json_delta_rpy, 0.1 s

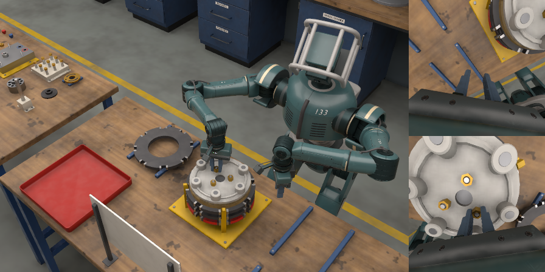R 441 -179 182, 0 0 -100, 48 -88 0, 18. L 420 91 232, 0 1 -100, -73 -69 -1, 29. Base. Camera 1380 627 1490, -54 -50 -68, -65 76 -3

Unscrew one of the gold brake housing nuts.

{"right": {"position": {"x": 0.0, "y": 0.4, "z": 0.2}, "rotation": {"roll": 0.0, "pitch": 0.1, "yaw": 6.5}, "grip": 0.27}}
